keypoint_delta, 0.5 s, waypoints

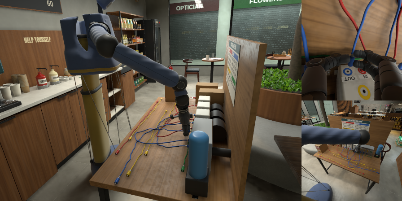R 199 599 1047, 15 95 27, 13 -29 95, 6, tips 0 -15 158, 15 13 159, -15 13 160. Base. Camera 637, -2 34 94, 100 5 0

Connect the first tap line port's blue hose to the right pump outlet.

R500502501502498504501501493t500518488i500486492m500482490
